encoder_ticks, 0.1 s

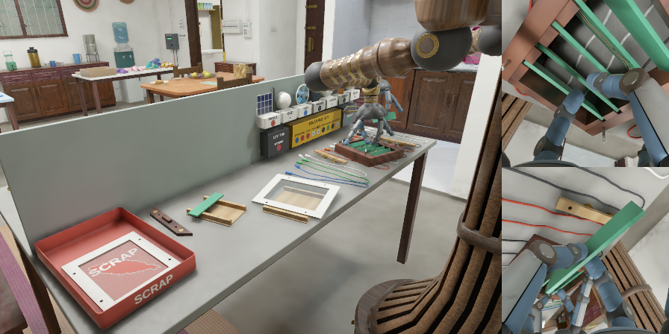R joints 67 85 -101 87 101 -99 -144, 572 -498 948, -42 12 -90, -87 24 44, 2, tips 0 -10 178, 125 0 173, 0 12 178, -133 0 169. L joints -7 74 -95 83 83 -85 -104, 496 -258 875, -14 3 -99, 96 -25 -14, 12, tips 0 16 179, 146 0 157, 0 -16 179, -140 0 163. Torso joints 361. Base. Camera -245 1143 1397, 69 -61 -39, -67 -74 -3
2809,3015,897,3034,3195,919,409,2,0,-10,178,125,0,173,0,12,178,-133,0,169,1966,2895,970,2992,2989,1079,868,12,0,16,179,146,0,157,0,-16,179,-140,0,163,361,0,0,2048

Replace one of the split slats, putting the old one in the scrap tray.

2809,3015,898,3034,3196,919,409,0,0,-6,176,125,0,173,0,6,175,-133,0,169,1959,2895,972,2981,2990,1079,867,12,0,16,179,146,0,158,0,-16,179,-146,0,157,361,0,0,2048
